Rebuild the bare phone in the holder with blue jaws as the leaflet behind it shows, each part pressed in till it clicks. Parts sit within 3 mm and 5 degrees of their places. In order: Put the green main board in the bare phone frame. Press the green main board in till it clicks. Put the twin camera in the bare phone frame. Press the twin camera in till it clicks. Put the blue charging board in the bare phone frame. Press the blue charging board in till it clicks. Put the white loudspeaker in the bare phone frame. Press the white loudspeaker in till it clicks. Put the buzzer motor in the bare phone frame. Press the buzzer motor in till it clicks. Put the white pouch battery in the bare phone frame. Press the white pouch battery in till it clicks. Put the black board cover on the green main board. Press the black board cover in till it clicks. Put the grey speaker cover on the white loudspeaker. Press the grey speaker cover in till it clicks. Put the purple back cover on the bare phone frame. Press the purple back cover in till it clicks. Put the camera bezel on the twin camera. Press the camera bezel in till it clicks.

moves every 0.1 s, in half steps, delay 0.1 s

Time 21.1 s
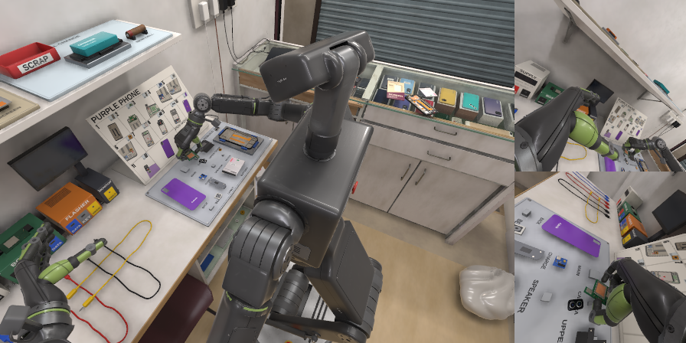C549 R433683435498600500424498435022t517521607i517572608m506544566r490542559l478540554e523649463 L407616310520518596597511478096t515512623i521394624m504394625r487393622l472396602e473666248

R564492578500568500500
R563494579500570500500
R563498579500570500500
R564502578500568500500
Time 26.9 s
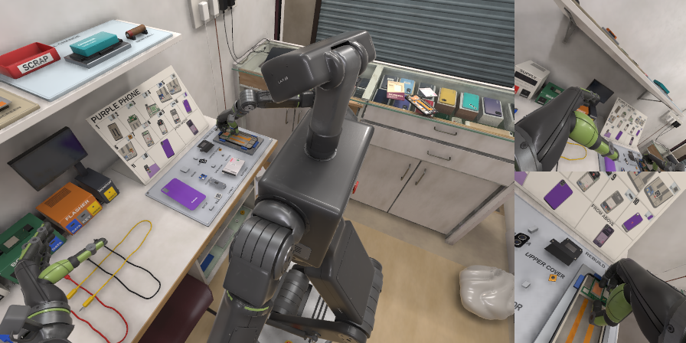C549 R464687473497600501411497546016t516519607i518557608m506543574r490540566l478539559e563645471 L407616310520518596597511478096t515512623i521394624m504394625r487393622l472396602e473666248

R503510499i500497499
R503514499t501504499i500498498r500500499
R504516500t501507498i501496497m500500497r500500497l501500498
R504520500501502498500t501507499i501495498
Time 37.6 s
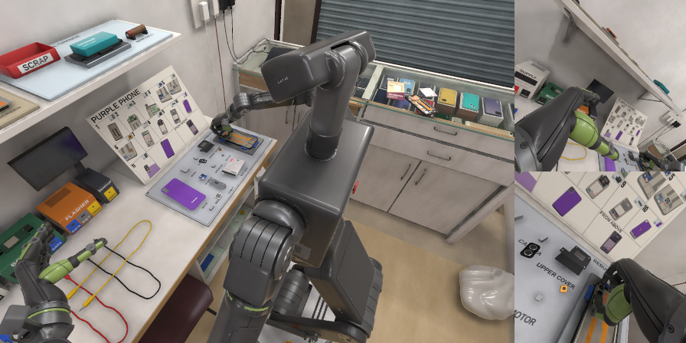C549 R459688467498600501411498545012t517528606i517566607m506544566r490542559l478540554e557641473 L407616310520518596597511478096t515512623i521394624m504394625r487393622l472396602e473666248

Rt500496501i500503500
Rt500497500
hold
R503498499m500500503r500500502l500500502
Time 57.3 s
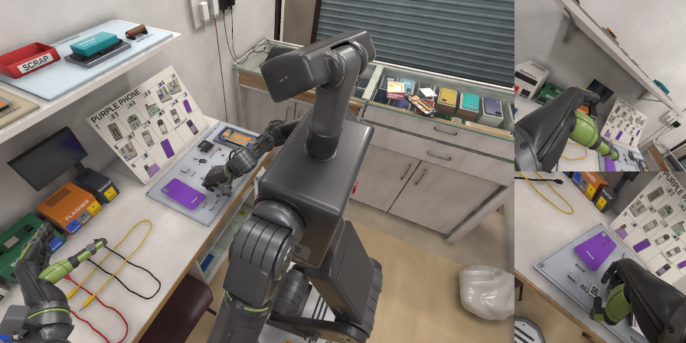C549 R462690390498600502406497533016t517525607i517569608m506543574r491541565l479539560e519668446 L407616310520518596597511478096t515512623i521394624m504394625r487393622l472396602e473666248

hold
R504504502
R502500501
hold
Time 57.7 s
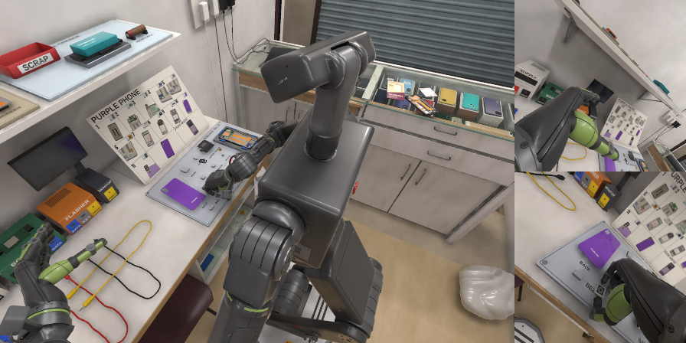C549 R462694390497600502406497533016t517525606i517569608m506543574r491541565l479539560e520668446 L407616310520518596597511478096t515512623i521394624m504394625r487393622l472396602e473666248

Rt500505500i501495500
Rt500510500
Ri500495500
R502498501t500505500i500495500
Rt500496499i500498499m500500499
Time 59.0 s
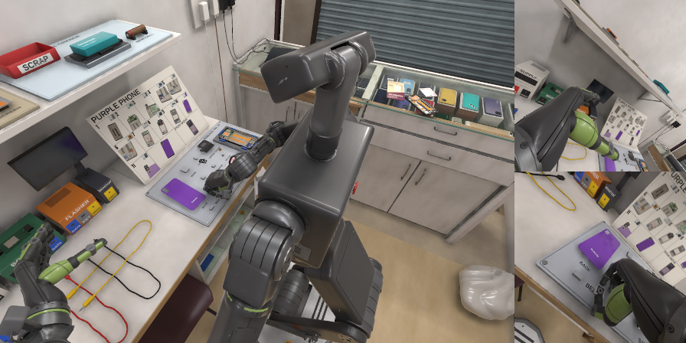C549 R462694390498600502406497533009t518529606i518563608m506543568r490540560l479540555e520668446 L407616310520518596597511478096t515512623i521394624m504394625r487393622l472396602e473666248

R502496501
R502492501
R502484501
R502478501
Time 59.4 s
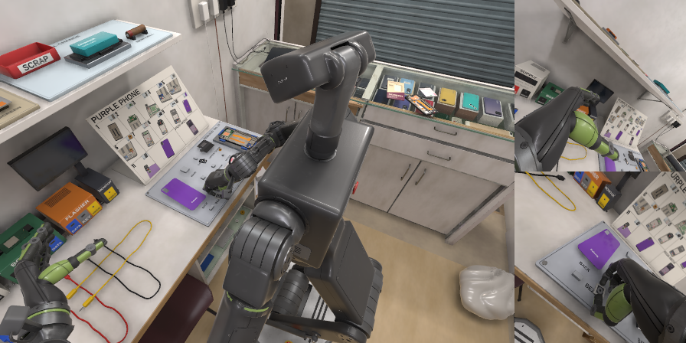C549 R462693390498600502406497533009t518529606i518563608m506544567r490541559l479541554e520668446 L407616310520518596597511478096t515512623i521394624m504394625r487393622l472396602e473666248

R502478501
R502480501
R502486501
hold
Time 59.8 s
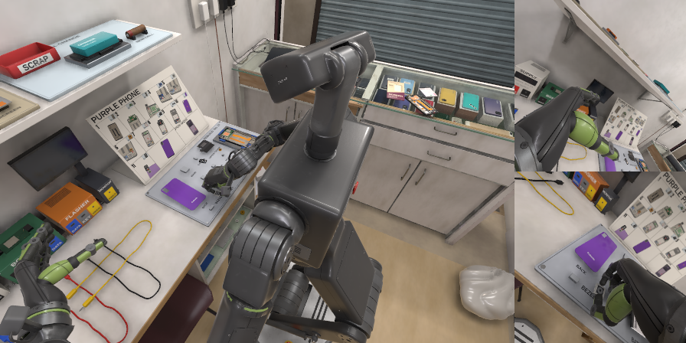C549 R461689390497600502406497533009t518529606i518563608m506544567r490541559l479541554e518667446 L407616310520518596597511478096t515512623i521394624m504394625r487393622l472396602e473666248

hold
hold
R513492522500488500500
R523486548500474500500
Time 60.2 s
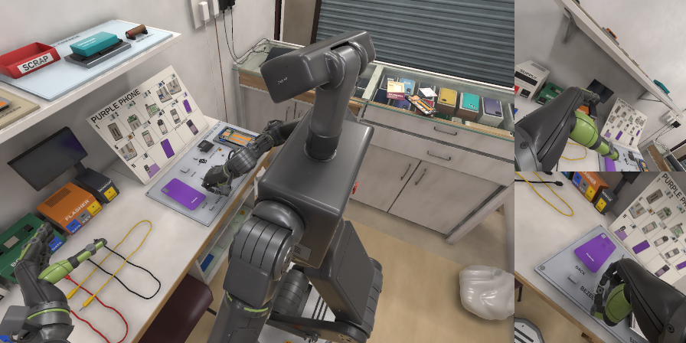C549 R462688390498600502405497532009t518529606i518563608m506544567r490541559l479541554e518667446 L407616310520518596597511478096t515512623i521394624m504394625r487393622l472396602e473666248

R531484575498460499500e590444591
R538482587498450499500e617424600
R540482593497446501500e634410589
R541484591497446501500
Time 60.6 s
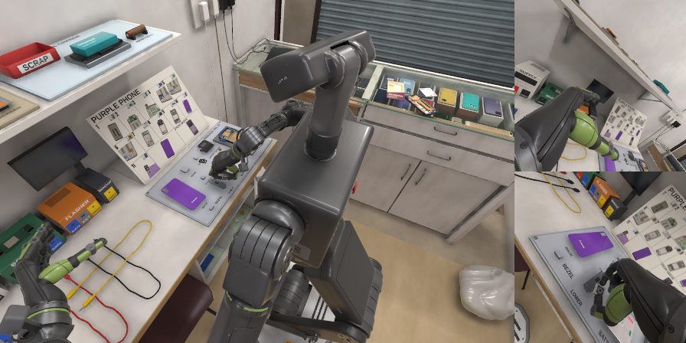C549 R468685406498600501400498501009t518529606i518563608m506544567r490541559l479541554e535656463 L407616310520518596597511478096t515512623i521394624m504394625r487393622l472396602e473666248

R540486593500446500500
R542488593500446500500
R540492588497448501500
R538494587497448501500
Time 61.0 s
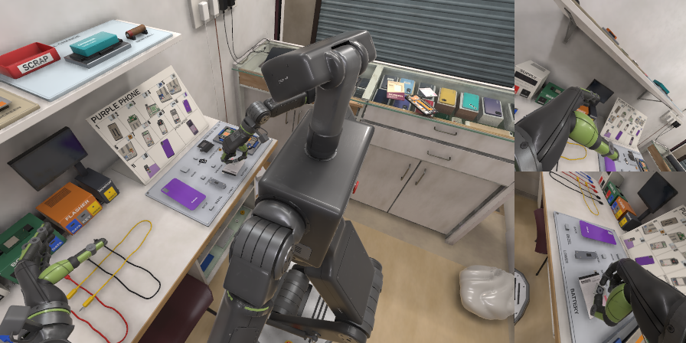C549 R477683426498600500407498462009t518529606i518563608m506544567r490541559l479541554e562636474 L407616310520518596597511478096t515512623i521394624m504394625r487393622l472396602e473666248

R539498585498448499500
R539498585498448499500
R538502584498446499500
R539504583497446501500
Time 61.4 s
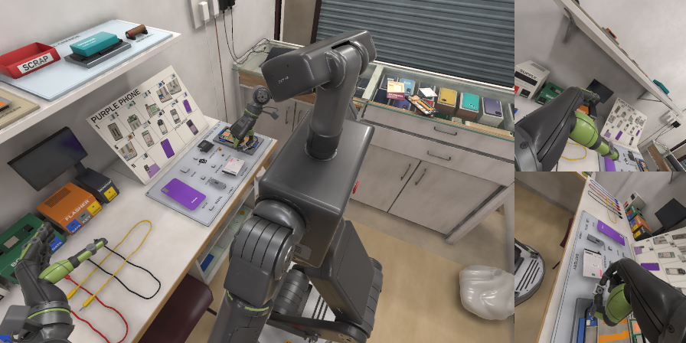C549 R485682445499600499427498431009t518529606i518563608m506544567r490541559l479541554e574627474 L407616310520518596597511478096t515512623i521394624m504394625r487393622l472396602e473666248

R532504568497456501500
R525506551500466500500
R515504528500478500500
hold
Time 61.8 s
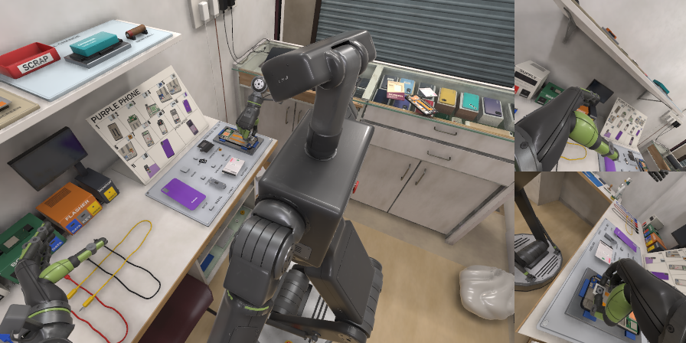C549 R491684459499600498450497413009t518529606i518563608m506544567r490541559l479541554e573627474 L407616310520518596597511478096t515512623i521394624m504394625r487393622l472396602e473666248

hold
R501498498
hold
R503502499
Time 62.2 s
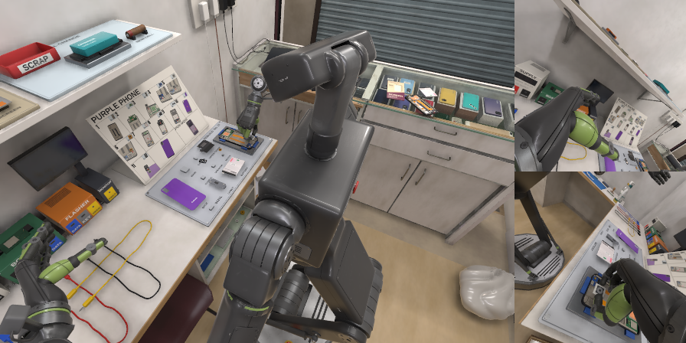C549 R491684459499600497452497412009t518529606i518563608m506544567r490541559l479541554e573628474 L407616310520518596597511478096t515512623i521394624m504394625r487393622l472396602e473666248

R506512496503504499500
R508522493503506499500
R507522495
R504516497
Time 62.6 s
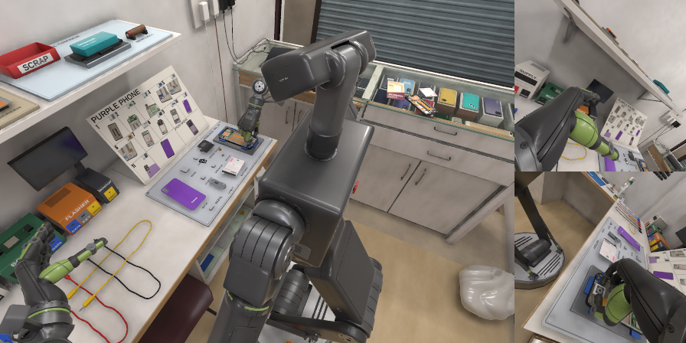C549 R492687458499600499450498414009t518529606i518563608m506544567r490541559l479541554e574628474 L407616310520518596597511478096t515512623i521394624m504394625r487393622l472396602e473666248

hold
hold
hold
hold
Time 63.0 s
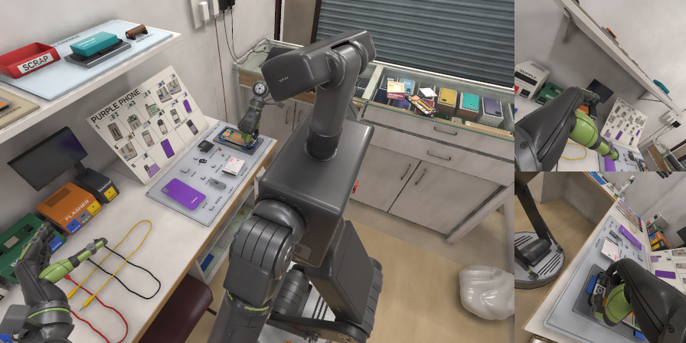C549 R492689458499600499450498414009t518529606i518563608m506544567r490541559l479541554e574628474 L407616310520518596597511478096t515512623i521394624m504394625r487393622l472396602e473666248

Rt500501499m500500499
Rt500501500i500498499
Rt500499500i500501500m500500501
Rt500497500i500503500m500500501
hold
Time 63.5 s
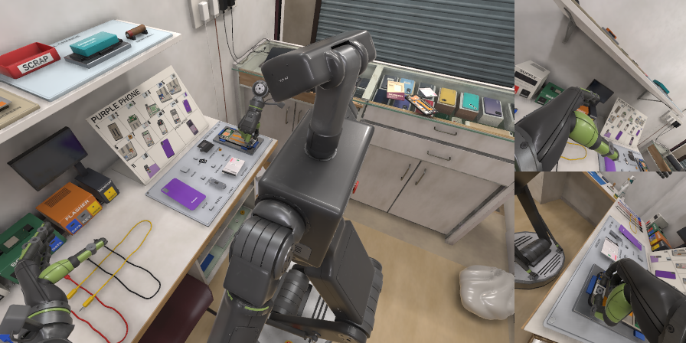C549 R492689458499600499450498414010t518529606i518563608m506544567r490541559l479541554e574628474 L407616310520518596597511478096t515512623i521394624m504394625r487393622l472396602e473666248

Ri500503500m500500503r500500502l500500502
Ri499502500m500499505r500498503l500500503
Rm500499505r500498503
Rm500500504r500499503
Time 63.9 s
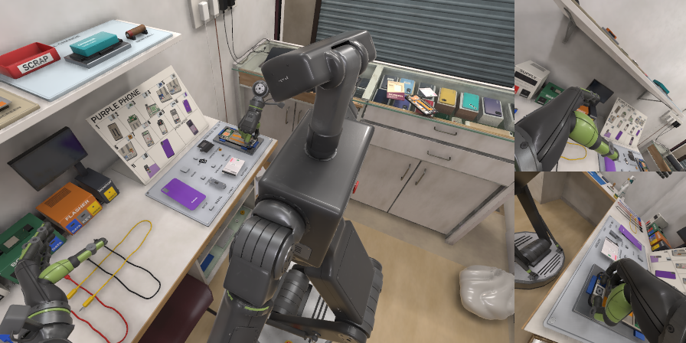C549 R492689458499600499450498414014t518526606i518567608m506543571r490540562l478540556e574628474 L407616310520518596597511478096t515512623i521394624m504394625r487393622l472396602e473666248

R500496500l500500502
R500492500r500500502
R500488500
R503484499r500501502l500499501
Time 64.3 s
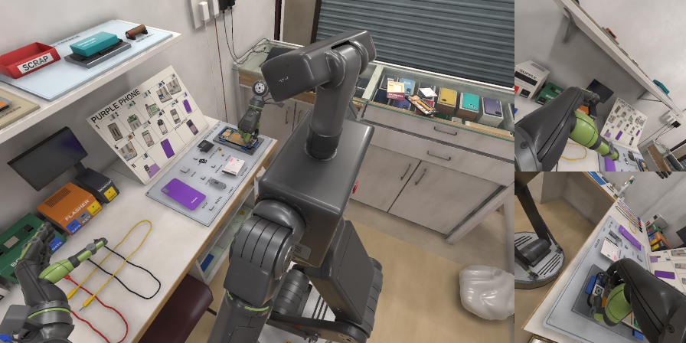C549 R492688458499600499450498414014t518526606i517567608m506544574r490539565l478540558e574628474 L407616310520518596597511478096t515512623i521394624m504394625r487393622l472396602e473666248

R503488499
hold
Rl501499501
R500498500
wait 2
R502500501t500505500i501495500
